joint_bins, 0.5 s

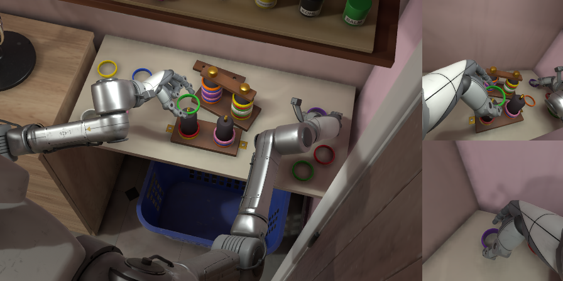R joints 28 19 -14 64 -13 -45 109, 809 -367 37, 62 32 -72, 43 -90 -3, 45, tips 12 9 134, 16 93 136, 7 47 80, -11 43 71. L joints 27 17 -48 114 2 -70 96, 605 -51 170, 16 -67 -72, -96 -26 3, 37, tips 12 -12 134, 16 -84 136, 7 -47 76, -11 -44 68. Torso joints 861. Base. Camera 13 -385 1287, 41 18 -89, 44 -90 2

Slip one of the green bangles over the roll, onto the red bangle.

128 128 128 128 128 128 128 111 128 128 128 128 128 128 128 128 128 128 128 128 122 127 126 121 122 139 127 82 128 128 128 128 128 128 128 128 128 128 128 128 128 128 128 128
